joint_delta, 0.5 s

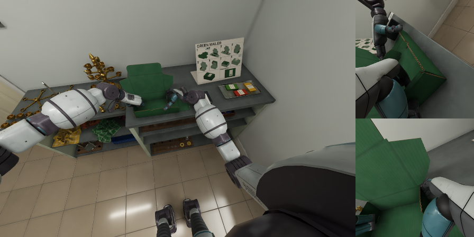R joints 29 15 -11 96 47 -57 44, 726 -67 57, 4 84 -54, 96 -18 -21, 119, tips 24 -34 141, 30 152 137, 6 153 139. L joints 74 43 -78 88 79 -44 -63, 755 139 34, 42 11 -90, 5 99 14, 4, tips 24 -40 131, 28 -68 131, 8 -61 84. Torso joints 530. Base. Camera 145 -17 693, 54 -13 -83, -24 -97 0

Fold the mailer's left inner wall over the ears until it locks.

R499501500496506504493500t497504502i500499500m500497502 L511485480500438475544496t502481493i501510497m500503498 B500500500
